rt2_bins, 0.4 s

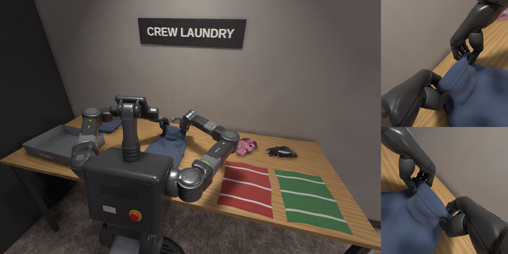R 657 -35 74, 6 12 -99, 91 40 10, 1, tips 18 47 121, 22 64 126, 5 62 125, -13 57 122, -27 58 109. L 651 91 75, 6 -12 -99, -91 40 -11, 1, tips 17 -46 121, 22 -63 126, 4 -60 125, -13 -56 122, -27 -57 109. Base. Camera -373 -314 733, 85 18 -50, 22 -98 2

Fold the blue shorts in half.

0 109 127 144 124 122 130 255 128 128 128 128 128 128 128 128 128 128 128 128 128 128 128 110 127 144 132 125 132 255 128 128 128 128 128 128 128 128 128 128 128 128 128 128 128 128 128 128
